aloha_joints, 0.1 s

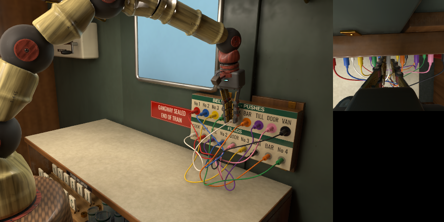R joints 1 27 17 66 4 59 -23, 776 5 226, 19 6 -98, 34 -94 1, 14. Torso joints 190. Base. Camera 156 -710 486, 43 87 -25, 90 -44 1
[0.018, 0.464, 0.297, 1.160, 0.075, 1.027, -0.395, 0.10, 0.190, 0.000, 0.000, 0.000]

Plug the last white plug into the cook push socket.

[0.020, 0.459, 0.301, 1.166, 0.080, 1.017, -0.399, 0.21, 0.190, 0.000, 0.000, 0.000]
